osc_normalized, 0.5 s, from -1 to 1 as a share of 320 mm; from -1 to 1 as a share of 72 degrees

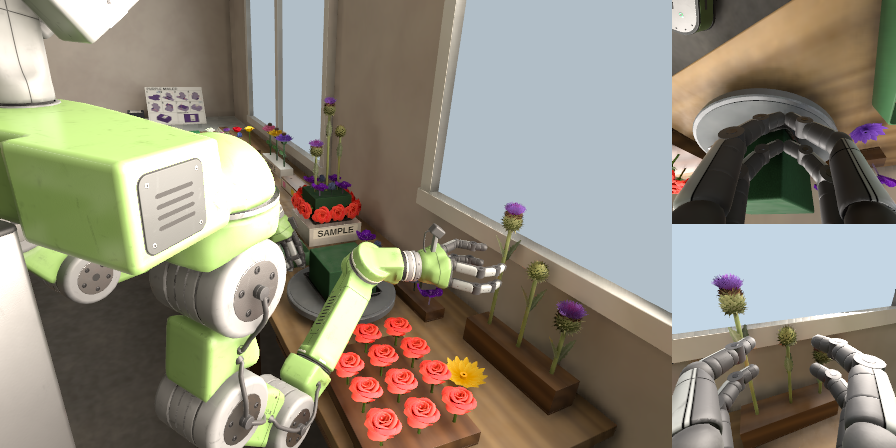R 574 -469 1122, 52 -85 -2, -85 -52 -4, 62, tips 18 -39 147, 18 39 147, -18 39 147, -18 -39 147. L 681 24 943, 14 -37 -92, 93 37 -1, 0, tips 18 7 146, 18 -6 146, -18 -6 146, -18 6 146. Base. Camera -257 -477 1530, 85 35 -40, 40 -92 4

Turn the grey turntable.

[0.000, 0.000, 0.000, 0.000, 0.000, 0.000, 0.01, 0.000, 0.000, 0.000, 0.000, 0.000, 0.000, 0.000, 0.000, 0.000, 0.000, 0.000, 0.000, 0.001, -0.036, -0.073, -0.002, -0.008, 0.012, 1.00, 0.000, 0.000, 0.000, 0.000, 0.000, 0.000, 0.000, 0.000, 0.000, 0.000, 0.000, 0.000, 0.000, 0.000, 0.000]
